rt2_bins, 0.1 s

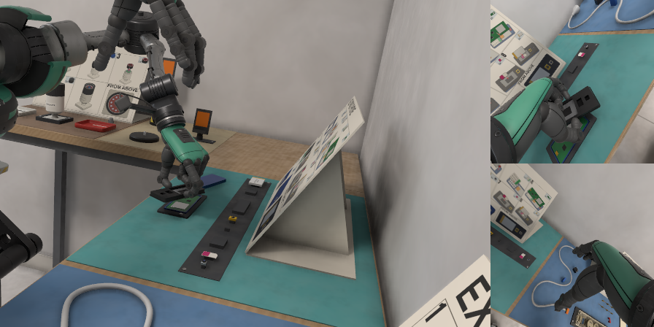R 481 -188 308, 0 0 -100, 100 0 0, 96, tips 15 -12 123, 21 106 124, 4 106 125, -13 107 122, -28 104 102. L 465 95 41, -1 -2 -100, -84 54 -1, 26, tips 16 -19 107, 16 -75 107, 6 -45 63, -10 -42 55, -22 -41 51. Base. Camera 666 -714 359, -9 96 -27, 98 13 14

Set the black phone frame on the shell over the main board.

0 128 128 128 128 128 128 0 128 128 128 128 128 128 128 128 128 128 128 128 128 128 128 128 139 125 128 128 151 226 128 128 128 128 128 128 128 128 128 128 128 128 128 128 128 128 128 128
